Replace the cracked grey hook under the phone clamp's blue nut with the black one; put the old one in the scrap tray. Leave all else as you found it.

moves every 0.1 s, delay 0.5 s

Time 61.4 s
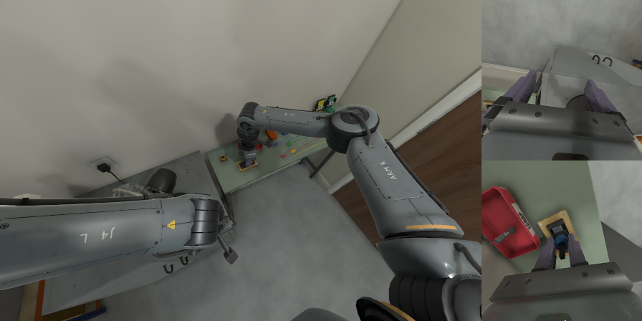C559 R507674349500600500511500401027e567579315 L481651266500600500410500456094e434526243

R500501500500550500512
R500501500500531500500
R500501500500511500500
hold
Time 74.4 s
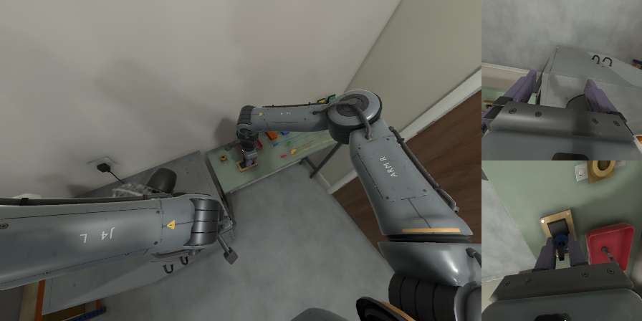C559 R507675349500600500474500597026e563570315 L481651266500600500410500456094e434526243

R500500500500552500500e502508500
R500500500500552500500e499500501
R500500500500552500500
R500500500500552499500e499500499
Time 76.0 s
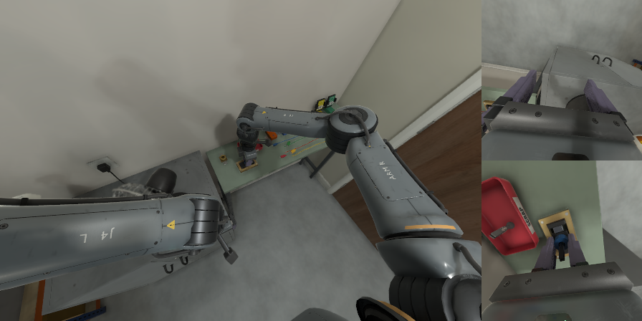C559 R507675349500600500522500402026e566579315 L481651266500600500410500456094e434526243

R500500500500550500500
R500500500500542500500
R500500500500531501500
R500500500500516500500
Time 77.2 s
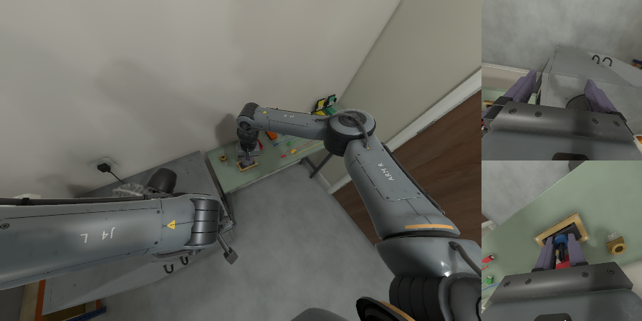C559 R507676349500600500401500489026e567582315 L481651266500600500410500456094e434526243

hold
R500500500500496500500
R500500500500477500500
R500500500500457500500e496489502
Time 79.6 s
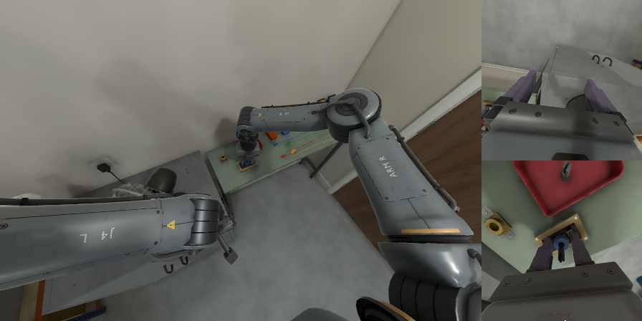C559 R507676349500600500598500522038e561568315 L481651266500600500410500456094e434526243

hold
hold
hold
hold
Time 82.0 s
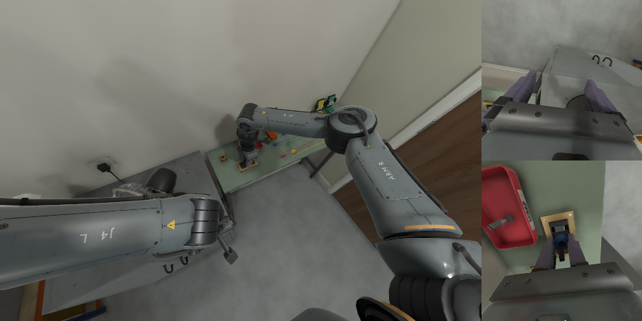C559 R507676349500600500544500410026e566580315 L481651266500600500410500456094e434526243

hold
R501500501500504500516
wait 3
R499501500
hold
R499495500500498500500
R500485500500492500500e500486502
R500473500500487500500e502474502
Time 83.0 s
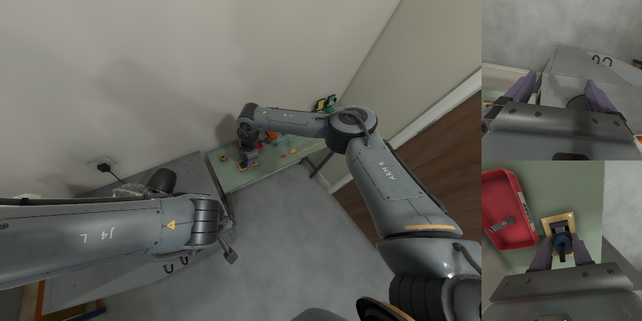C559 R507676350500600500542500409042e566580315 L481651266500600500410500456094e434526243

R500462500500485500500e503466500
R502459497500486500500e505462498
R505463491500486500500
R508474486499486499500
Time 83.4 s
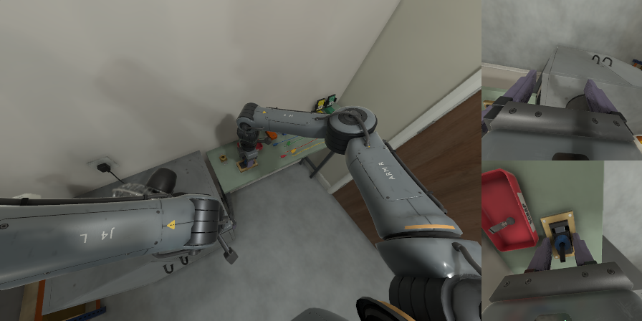C559 R507675350500600500542500409042e566579315 L481651266500600500410500456094e434526243

R508487484499486500500
R506496486500489500500
R505500491e506493499
R502500496500499500500
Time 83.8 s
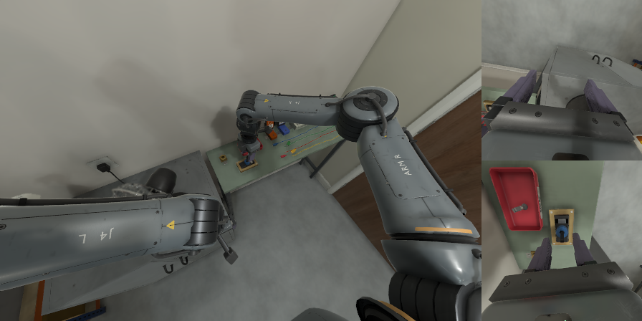C559 R507660349500600501560501420042e568565315 L481650266500600500410500456094e434526242

hold
hold
hold
R500500500
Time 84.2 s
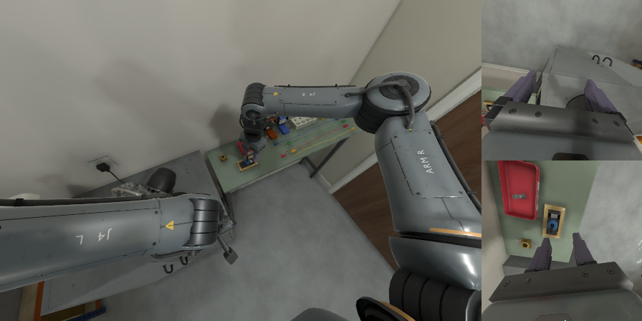C559 R511652343500600500574500433042e574559314 L481650266500600500410500456094e434526242

hold
hold
R500500499
hold
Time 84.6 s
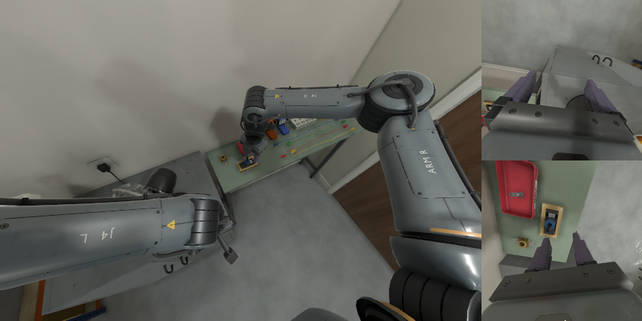C559 R511653342500600500575500434042e575558314 L481651266500600500410500456094e434526243

hold
hold
hold
hold
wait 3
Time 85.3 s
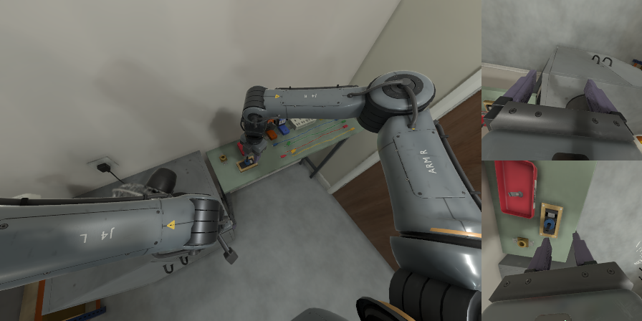C559 R511653342500600500575500434042e575558314 L481651266500600500410500456094e434526243

hold
hold
hold
hold
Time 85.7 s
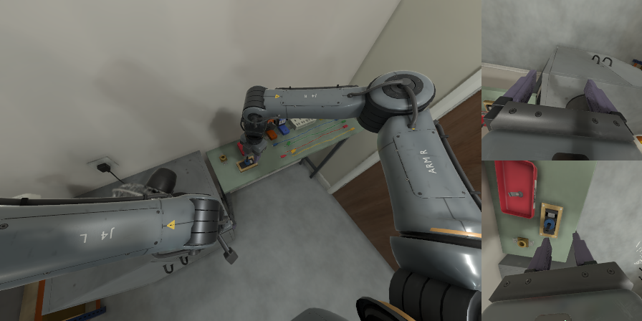C559 R511653342500600500575500434042e575558314 L481651266500600500410500456094e434526243

hold
hold
hold
hold
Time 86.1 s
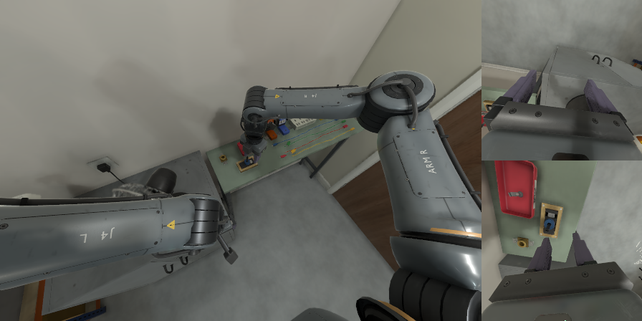C559 R511653342500600500575500434042e575558314 L481651266500600500410500456094e434526243

done
